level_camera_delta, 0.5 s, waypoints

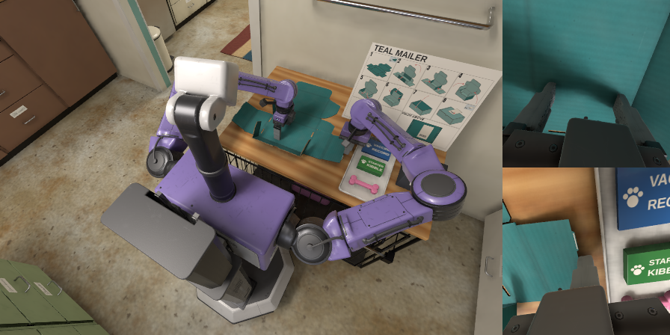R 331 767 545, 0 100 0, 87 0 -49, 0. L 85 783 679, 0 100 0, -52 0 -85, 85. Base. Camera 798, -6 85 53, 100 7 0

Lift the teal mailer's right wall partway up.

R465456521500500501500 L500513501500498500501 B500500500
